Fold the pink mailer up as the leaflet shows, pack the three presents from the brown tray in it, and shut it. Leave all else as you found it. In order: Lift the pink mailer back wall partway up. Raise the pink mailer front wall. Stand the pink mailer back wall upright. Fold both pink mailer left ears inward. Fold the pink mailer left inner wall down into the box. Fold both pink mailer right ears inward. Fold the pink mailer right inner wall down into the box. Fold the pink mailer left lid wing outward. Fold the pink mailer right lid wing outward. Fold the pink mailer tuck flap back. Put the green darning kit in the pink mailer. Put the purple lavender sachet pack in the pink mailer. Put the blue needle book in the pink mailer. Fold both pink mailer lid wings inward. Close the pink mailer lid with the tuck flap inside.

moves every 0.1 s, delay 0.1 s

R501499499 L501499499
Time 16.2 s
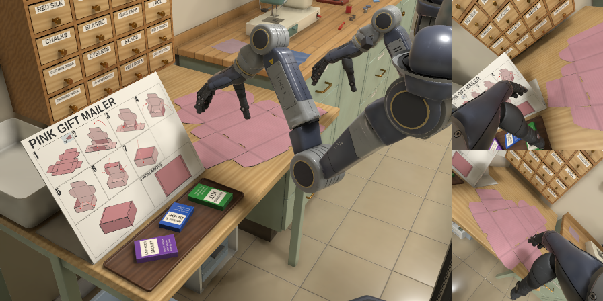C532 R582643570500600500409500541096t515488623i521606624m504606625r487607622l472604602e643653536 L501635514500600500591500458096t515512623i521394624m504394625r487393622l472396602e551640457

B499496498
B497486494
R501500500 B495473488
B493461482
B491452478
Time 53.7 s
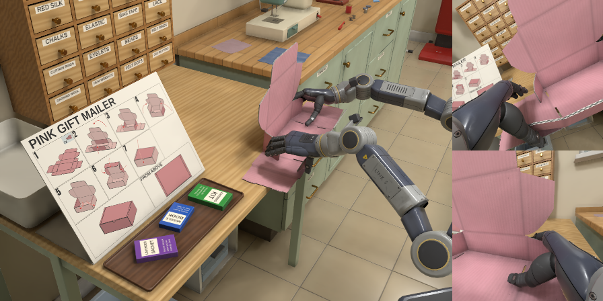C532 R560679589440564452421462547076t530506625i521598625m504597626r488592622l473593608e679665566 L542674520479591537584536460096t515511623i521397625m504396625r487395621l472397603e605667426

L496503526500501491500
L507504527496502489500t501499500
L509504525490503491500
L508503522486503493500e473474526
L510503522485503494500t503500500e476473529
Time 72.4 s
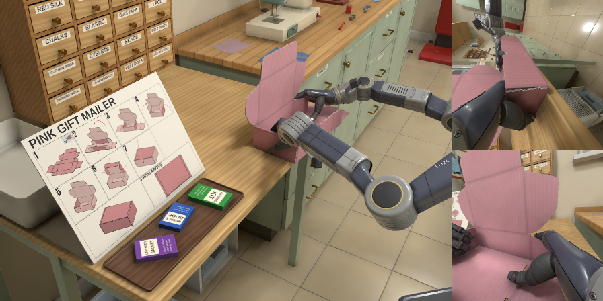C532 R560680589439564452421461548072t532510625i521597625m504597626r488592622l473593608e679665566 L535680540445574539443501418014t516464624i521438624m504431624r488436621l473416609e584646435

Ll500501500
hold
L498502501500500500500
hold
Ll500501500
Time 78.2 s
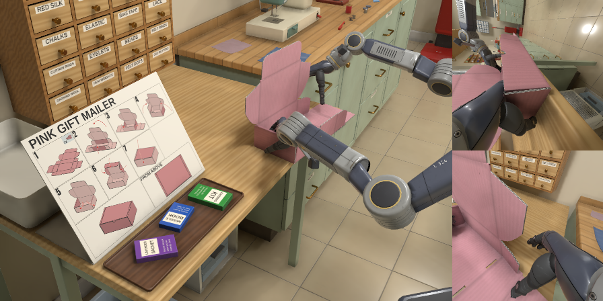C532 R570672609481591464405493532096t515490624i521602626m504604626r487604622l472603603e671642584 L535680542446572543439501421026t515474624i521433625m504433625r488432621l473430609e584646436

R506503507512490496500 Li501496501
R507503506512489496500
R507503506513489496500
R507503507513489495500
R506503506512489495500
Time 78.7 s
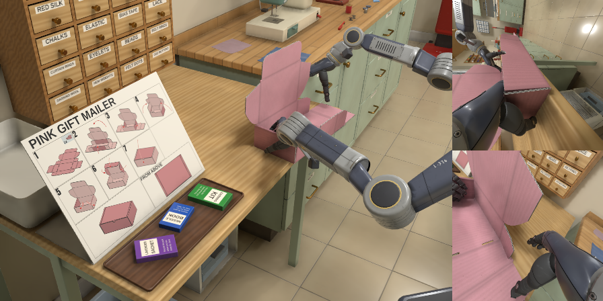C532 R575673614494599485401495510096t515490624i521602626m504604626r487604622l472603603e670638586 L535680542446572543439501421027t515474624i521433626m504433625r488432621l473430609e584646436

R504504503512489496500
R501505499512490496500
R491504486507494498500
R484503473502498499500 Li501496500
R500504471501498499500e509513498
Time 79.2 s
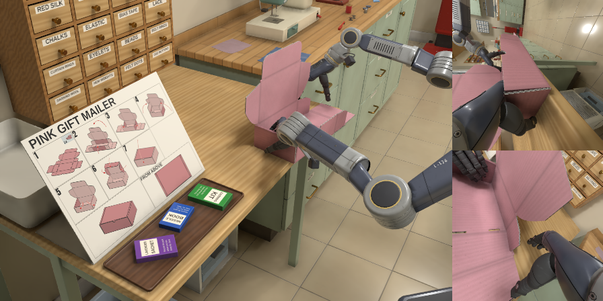C532 R573675609500600500400500496096t515490624i521602626m504604626r487604622l472603603e668638585 L535680542446572543439501421027t515474624i521433625m504433625r488432621l473430609e584646436

R519503471500497500500e526521502
R523503469499496500500
R514501464499495500500
R498501461500496500500i501503499
R487501463500497500500 Li501499501
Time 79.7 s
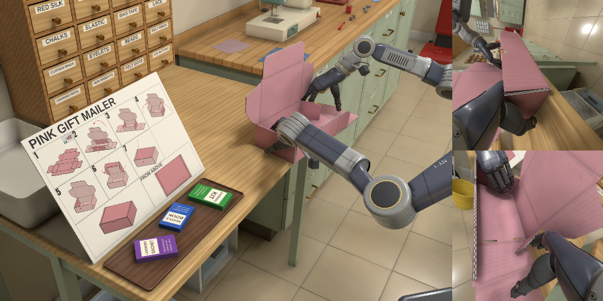C532 R580676592500600500401500489096t515490624i519601626m504604626r488604622l472603603e678648583 L535680542446572543438501421027t515474624i521431625m504433625r488432621l473430609e584647436

R488500475i503505499 L498515499
R497500493500500500500i501503499
R513500514500506501500m501502499
R526500527499512503500i499500500e529512502
R526500523498515506500e532517498
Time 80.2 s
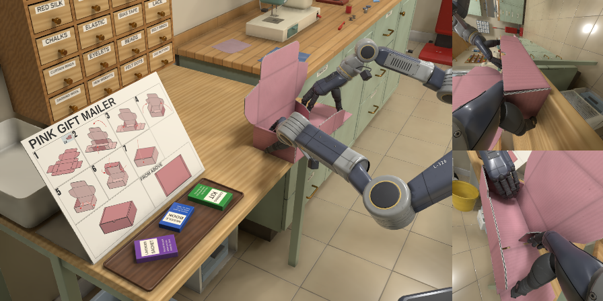C532 R583676592497600500400497497096t515490624i522605625m504604625r488604622l472603603e682651583 L535680542446572543439501421026t515474624i521433625m504433625r488432621l473430609e584647436

R520501512498515507500
R514501502498514508500
R510500496498514508500
R508500493497514508500
R506500492497513509500
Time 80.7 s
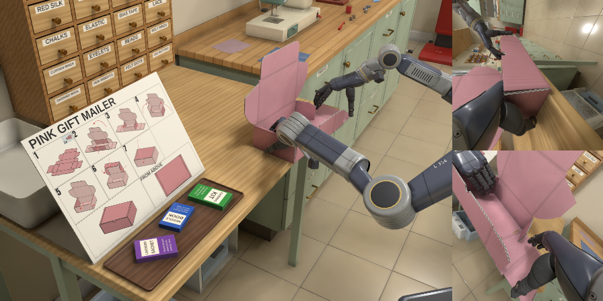C532 R591676593481598498405482525096t515490624i521604625m505605625r488604622l472603603e695663575 L535680542446572543439501421026t515474624i521433625m504433625r488432621l473430609e584647436

R503500491498513509500
R500500491498514508500
R497500491499514508500
R495501490499514508500
R494501490499514508500 Li500496501
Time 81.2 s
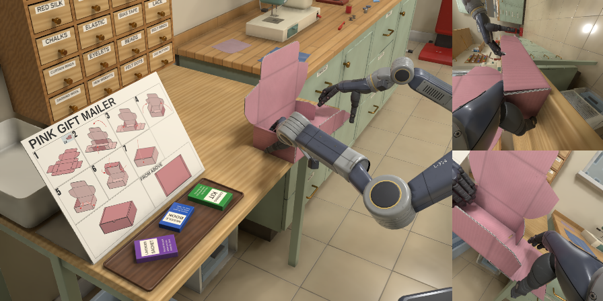C532 R591675588464593502420468550096t515490624i521604625m505605625r488604622l472603603e698673561 L535680542446572543439501421026t515474624i521433625m504433625r488432621l473430609e584647436

R492500493499514507500 Li500496502
R482500503499510505500
R471501511498505502500e481488519
R468503505493501499500 Li501496501
R470505492489499496500
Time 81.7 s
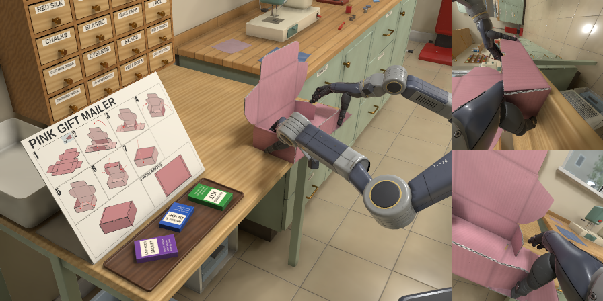C532 R580675589459591502430467564096t514488623i521604625m505605625r488604622l472603603e690670563 L535680542446572543439501421026t515474624i520434626m504433625r488432621l473430609e584647436

R474505484491498491500
R477504482496497485500t502502501 Li502495500
R480503481499497482500t504502501
R480502479501497482500i501499500
R477502473504497482500t506499500i503498501
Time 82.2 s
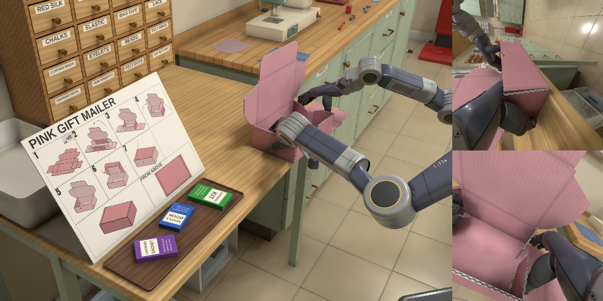C532 R569677581484599494423491563096t510493624i517605624m504605625r488604622l472603603e671657570 L535680542445572543439501421027t515475624i521434625m504433625r488432621l473430609e584647436

R476500470506497484500t508497500 Li502493501
R484499480504499490500t510494499i504502500 Lt500498500
R495500493502500496500t505495499i501500500
R500501499t503493498 Lt500497500i500499501r500505500l500506500
Rt503492498 Lt500492499i500502500m500502500
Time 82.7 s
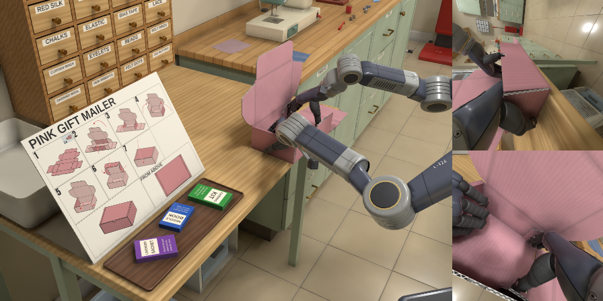C532 R564677573500600500421500562094t517494625i522603625m504602625r488604622l472603603e659650568 L535680542445572543439501421027t515475624i521433625m504433625r488433621l472431609e584647436

Rt502491497m501503500 Lt501489497i500504499m500503499
Rt501491497m501504500 Lt501491498i500503499m500502499
Rt501490497 Lt501495499i500501500m500500499
Rt500489496m501505499 Lt500497499m500499500
R502500502 Lt500498500m500498501
R514498517500499501500t499488496e515504511 Li501499501
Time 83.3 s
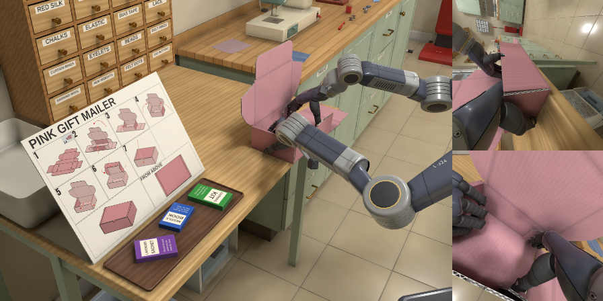C532 R564677573500600501421499562095t518493625i521604625m504602626r488604622l472603603e659650568 L535680542446572543439501421025t515474624i520435625m504434624r488437621l472436609e584646436

R527495535501499502500m500506499e528509518 Lt501498500
R535494543501500502500t497490496e534511517 Li501499500
R536495540500500503500m499501500 Lt501499499
R540497529496500507500t498504501m499497500
R545500516492501510500t499508503 Lt500499500
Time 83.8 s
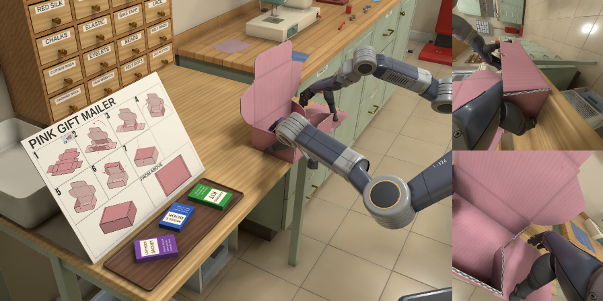C532 R579674592494600501421494561096t516481620i521604625m504608625r488604622l472603603e679658575 L535680542446572543439501421026t515475624i520435624m504433625r488437621l472436609e584647436

R546501507489501512500 Lt500497500
R544501502488501513500t500505502m500499500 Lt501492499i500501500m500501500
R544502500488501514500 Li500502500
R544503500487501513500 Lt501493499m500502500r500501500l500501500
R543503500487501513500 Lt501495499i501501500m500501500
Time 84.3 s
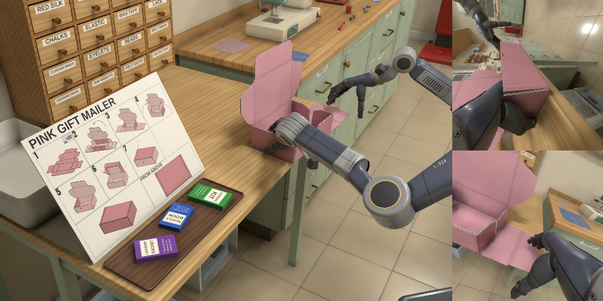C532 R604675594469593481425488565096t515489624i521604625m504605625r488604622l472603603e702674558 L535680542446572543439501421024t515474624i520435625m504434625r488437621l472436609e584646436

R541504500487501513500 Lt501497499
R533512500487501513500 Li501500500m500499500
R524521499486500512500 Lt500498500
R515530498486500511500
R506535498486500510500 Lt500498500i500499501
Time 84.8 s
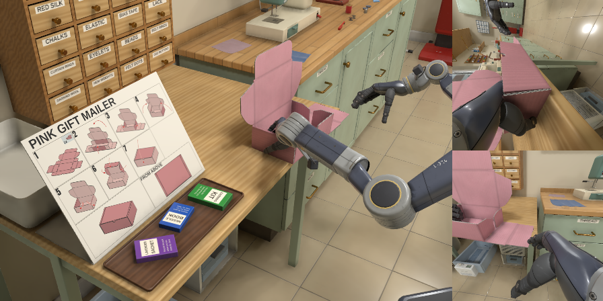C532 R622680593447575460429486569096t515490624i521604625m504605625r488604622l472603603e707680537 L535680542446572543439501421025t515475624i520435625m504434625r488438621l472437609e584647436

R495532498488500508500
R484524499492500506500
R474514499
R471507499499500500500 Lt501499499
R481503499
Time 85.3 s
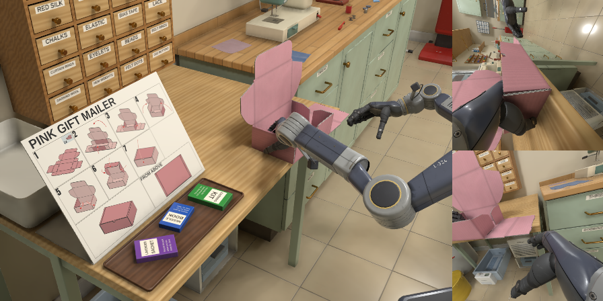C532 R614693592439561449430489571096t515490624i521604625m504605625r488604622l472603603e707680538 L535680542446572543438501421025t515475625i520435625m504434625r488438621l472437609e584646436

hold
R499500500 Lt500498500
Lt500497500
R499498500t500504500i500494500m500495500r500497500l500497502e503500503 Lt500496500i501499500
R496487499503499500500t500512500i500487500m500487500r500489500l500491504
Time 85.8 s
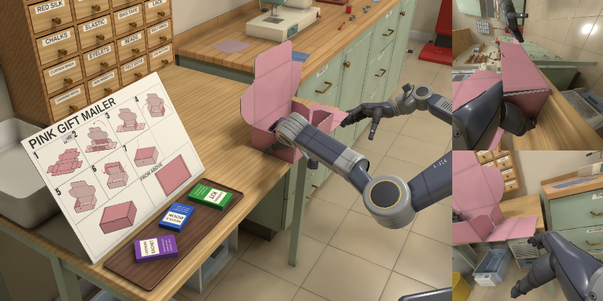C532 R611693592439561449430489571096t515491624i521602625m504604625r488604622l472602603e707680539 L535680542446572543438501421025t515475624i520435625m504434625r488438621l472437609e584647436

R494476500507497499500t500513500i500487500m500487500l500491504 Lt500497500
R492471500510494499500t500512500i500488500m500487500r500489500l500493503 Lt500498500
R491470500512491499500t500513500i500487500m500488500r500489500l500491503
R490473500513488500500t500513500i500488500m500488500r500489500l500485502
R490476499513487501500t500512500i500488500m500488500r500489500l500484501 Li501499501
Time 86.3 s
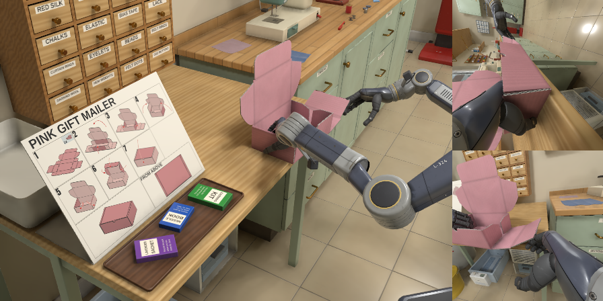C532 R608678592446571454422477558056t515511624i521580625m504583625r488586622l472586609e706677550 L535680542446572543439501421025t515475625i520435625m504434625r488438621l472437609e584647436

R489480499513486502500t500510500i500495500m500488500r500488500l500489500
R489482498512486503500t500508500i500495500m500495500r500489500l500496500 Lt500498500
R489484498511486503500t500502500m500496500r500494500l500497500
R488485497511486503500t500502500r500497500
R487487497511486504500t500502500i500498500
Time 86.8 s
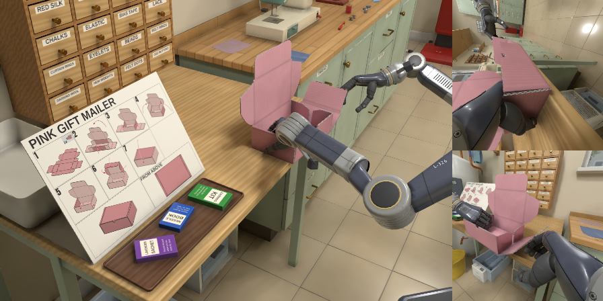C532 R602669591454578458412463528036t515520624i520571625m504572625r488573622l472574609e703671563 L535680542446572543439501421026t515475625i520436625m504434625r488438621l472437609e584647436

R486488496511486504500t501511498i500494499m500496499e492487521
R484489496511486505500t502520495i500489497m500494498e491486520
R484491495511486505500t500499500i501502500m500500501
R483492495511486505500t499492502i501507501m500502501
R483491495511486506500i501511502
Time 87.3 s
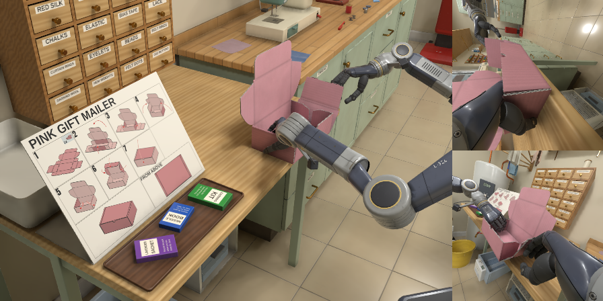C532 R594663590457582463412452494026t515527623i521568625m504570625r488572622l472574609e697664574 L535680542446572543439501421026t515475625i520436625m504434625r488438621l472437609e584647436

R482492494511487507500i500507501
R480493495511489507500i500505501
R479493495512489507500
R479493494512489508500
R479495494511489509500i500501500
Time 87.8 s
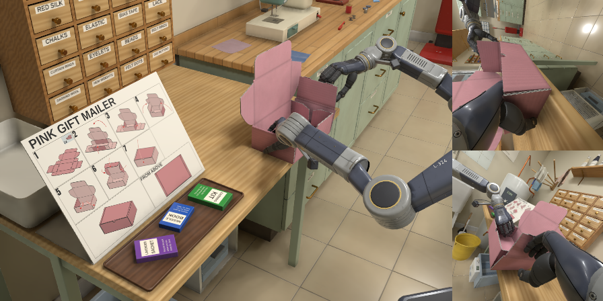C532 R583659587453583471425445463035t515522625i521574626m504571625r488572622l472574609e687658579 L535680542446572543439501421026t515475625i520436625m504434625r488438621l472437609e584647436

R480497493509488508500
R482502492504485506500i500499500
R483507490499483505500
R484513488498484503500
R485517487500485500500
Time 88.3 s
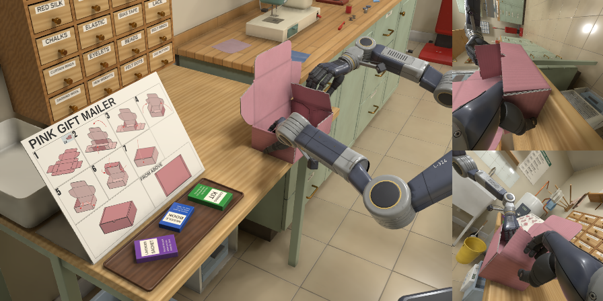C532 R574660582452579462446439442034t515522625i521572625m504571625r488572622l472574609e673649580 L535680542446572543439501421026t515475625i520436625m504434625r488438621l472437609e584647436

R488515489505489495500
R492511492511494490500
R495508494515498488500i501500500
R496507495515499487500
R496507496515500487500e493484505
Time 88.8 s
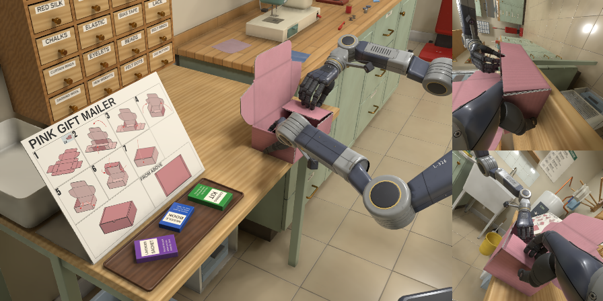C532 R571665578471592473445461426034t515522625i522572625m504571625r488572622l472574609e665640581 L535680542446572543439501421026t515475625i520436625m504434625r488438621l472437609e584647436

R496508497515500488500i500499500m500501501
R497508497515501489500
R497510496514501490500
R495516499513501493500i499500500
R494522502511501497500m501500500
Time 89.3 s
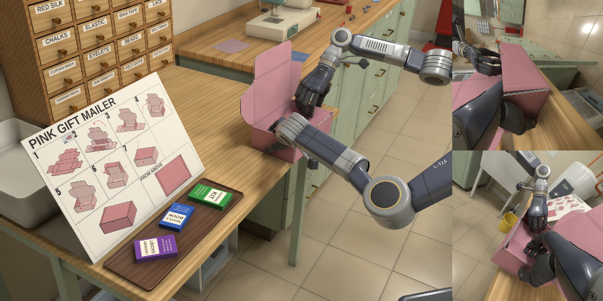C532 R569671578489599500440493420035t515522625i521571625m504572626r488572622l472574609e660634582 L535680542446572543439501421025t515475625i520436625m504434625r488438621l472437609e584647436

R493524504509501501500
R494523505507501503500
R496514503504501502500
hold
Ri500498500
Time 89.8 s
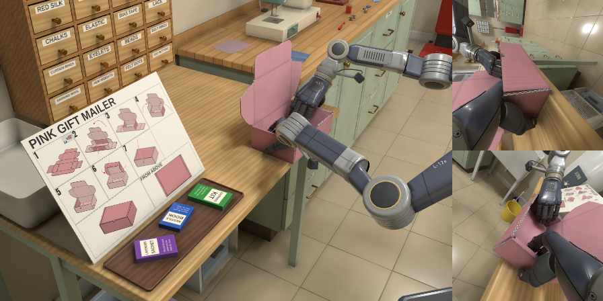C532 R567679580486599510439500421035t515522625i521572626m505572625r488572622l472574609e661637580 L535680542446572543439501421025t515475625i520436625m504434625r488438621l472437609e584647436

Rm499499500
R500501501t500505500i500499500m499495500r500495500l500496500
R501501502t500506500r500494500l500495500
R502501503m500499500r500494500l500495500
R502500504t500501499i500498499m500498499r500496500l501496500
R502499504t502514496i500491498m500495498r500497499
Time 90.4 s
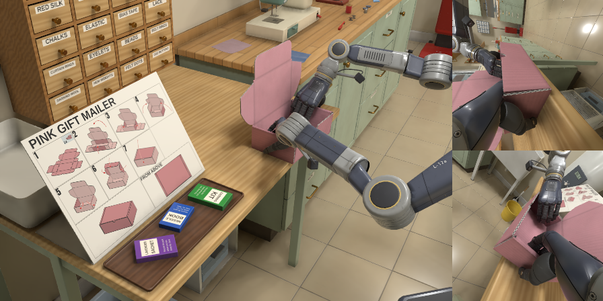C532 R567679580486599510439500421029t515527625i521572626m504571626r488568622l472569609e661637581 L535680542446572543439501421025t515475625i520436625m504434625r488438621l472437609e584647436

Rt503528489i500483495m500490496r500494498
R501498503t504536484i499479494m501487496r500492497l500499500
Rt504533485i499479494m501488496
R500497501i499480494m501488496r501493498l500498500
R499496499t504528486i500483494m500490497r501495499l500496500
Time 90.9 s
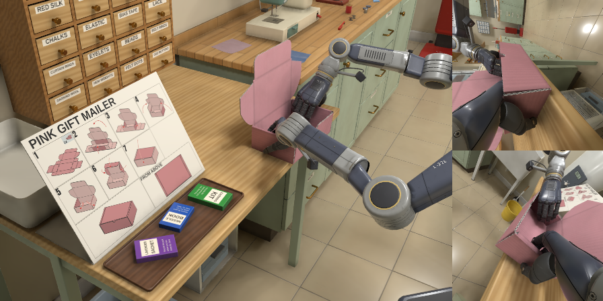C532 R569679583487599511438500421005t515541621i520560623m504561623r487562620l473567609e662637581 L535680542446572544438501421025t515475625i520436625m504434625r488438621l472437609e584647436

Rt504526487i500486495m500493498r500498500l500496500
Ri500485495m500492498l500496500
Rt504527486r500497499
R498498497t504528486i499484494m500491497l500497500
Rt504529485m500490496
Ri499483493l500497499
hold
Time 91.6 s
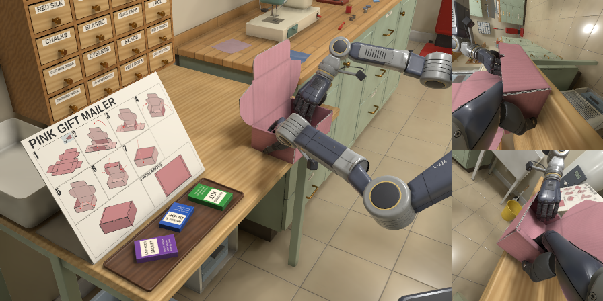C532 R569678582487599511438500421003t515541622i521559624m504559624r488561620l472560609e662636581 L535680542446572544438502421026t515475625i520436625m504434625r488438621l472437609e584647436

hold
R498502497504500506500t503523490i500488496m501492497l501499500
R498506497508500511500t502517493i500491497m501494498r500499500
R499507498510500513500t502513495i500494498m501495498l501500500e523519504
R499508498510500513500t501511496i499495498m500496498r500500501
R498511499509500512500t500509497i499496499
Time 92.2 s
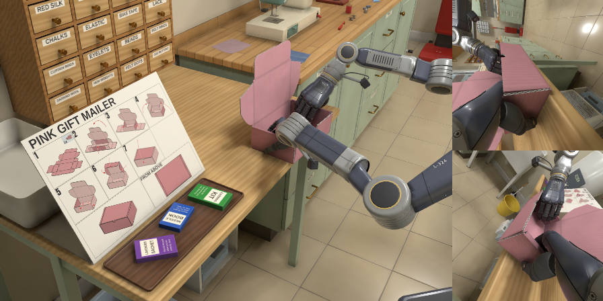C532 R568680583472593522439500421004t516540622i521559624m505559625r488560621l473560609e671644583 L535680542445572543439501421026t515476625i520436625m504434625r488438621l472437609e584647436

R498513499509500512500t500507498i499497500
R498515500510500512500t501507498i500499500m500497499r500499500
R498518501510500511500t501509497i500499500m500499500
R498521502510500511500t501509497
R497523503510500510500t501509497r500499500
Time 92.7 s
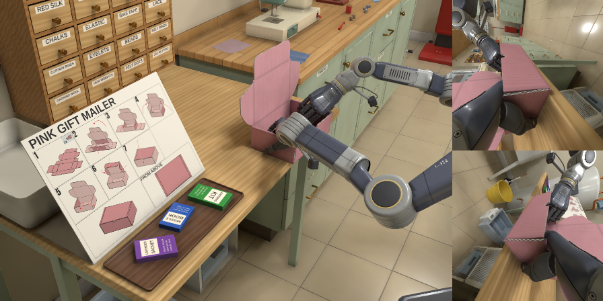C532 R568680582451579537438498421005t515537623i520556623m504558624r488560621l473560609e681655579 L535680542445572543439501421026t515476625i520436625m504434625r488438621l472437609e584646437

R498524503507500506500
hold
R498525502504498502500t499508497
Rr500499500
hold
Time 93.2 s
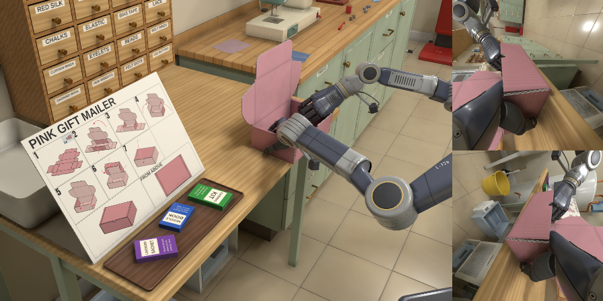C532 R567680583448575541437499422006t517537623i520557623m504558624r488559621l473560609e682656579 L535680542445571543439501421026t514476625i520436625m504434625r488438621l472437609e584647436

hold
L497503502500500500500
hold
hold
hold
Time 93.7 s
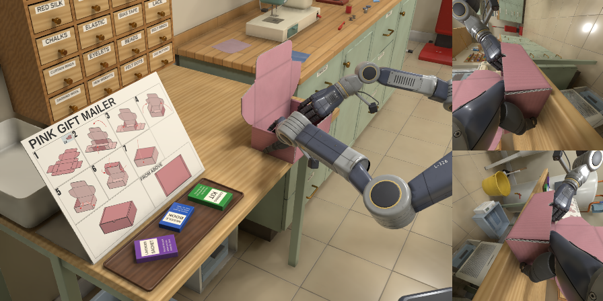C532 R567680583448575541437499422006t517536623i520557623m504558624r488558621l473560609e682656579 L535680542445572543439501420025t515475625i521435625m504434625r488438621l472437609e584647436

L499502502500500500500
hold
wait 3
L499502502
hold
hold
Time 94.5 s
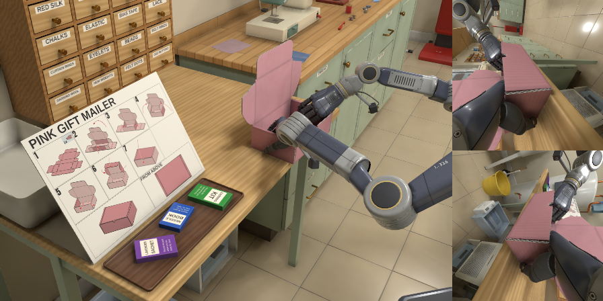C532 R567680583448575541437499422006t517536623i520556623m504558624r488558621l473560609e682656579 L535679542445572542440501420026t515475625i521435625m504434625r488438621l472437609e584647436

hold
R499517503t500505499 Lt500500499i500498500m500499500r500499501l500499500
R498509503504497503500t500501500 Lt500505500i500492501m500493501r500492501l499491502
R497502503503496504500t500499500i500501500m500501500r500501500l500501500 Lt500513500i500484501m500485501r500481501l499482501
R497494503t499498500i500502500m500503500r500503500l500503500 L499501500t500515500i500481500m500483500r500483500l500481500
R499486502t499497500i500504500m500505500r500505500l500505500 L499500497501501502500t500513499i500485499m500487499r500488500
